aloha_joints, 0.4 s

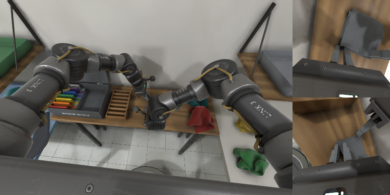R joints 77 -5 -125 99 -50 -58 104, 483 38 22, 62 22 -76, 79 -20 58, 13. L joints 80 10 -115 65 -43 13 60, 591 48 22, 0 -37 -93, -100 0 0, 13. Torso joints 794. Base. Head 6 54. Camera 122 7 679, 58 6 -81, 10 -99 0
[1.388, 0.179, -1.998, 1.137, -0.751, 0.224, 1.043, 0.12, 1.345, -0.079, -2.178, 1.732, -0.868, -1.016, 1.823, 0.12, 0.794, 0.000, 0.000, 0.000, 0.100, 0.951]

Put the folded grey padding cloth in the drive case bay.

[1.394, 0.187, -2.004, 1.149, -0.747, 0.224, 1.047, 0.12, 1.341, -0.080, -2.169, 1.742, -0.893, -1.025, 1.841, 0.12, 0.794, 0.000, 0.000, 0.000, 0.100, 0.951]
